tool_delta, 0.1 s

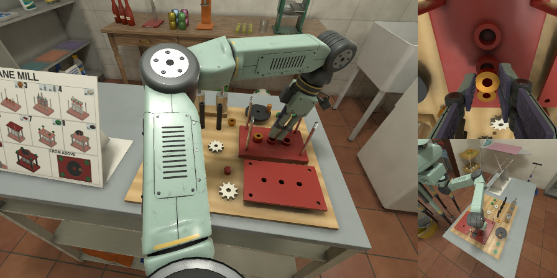R 210 407 453, -25 97 3, -12 0 -99, 27. Base. Head -10 45. Camera 493, 0 70 71, 100 0 0

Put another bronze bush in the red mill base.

R502500504501500501491 B500500500
